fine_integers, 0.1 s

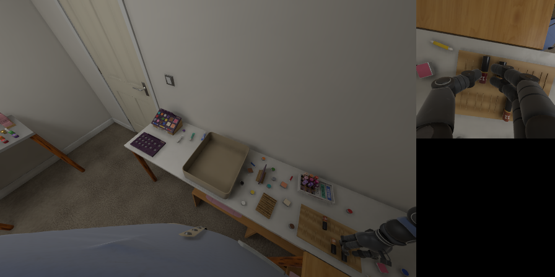R 378 -649 70, -23 4 -97, 9 100 2, 17, tips 0 -20 176, 15 19 177, -15 20 178. Base. Camera 126 14 968, 61 22 -76, 33 -95 -1
37827,-64934,6979,-1203,-29000,-482,1714,0,-1999,17573,1517,1932,17731,-1517,1998,17786,0,0,0

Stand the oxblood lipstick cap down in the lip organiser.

38640,-65116,7274,11,-26878,-1133,2040,0,-2232,17680,1517,2050,17837,-1517,2091,17859,-3,0,2
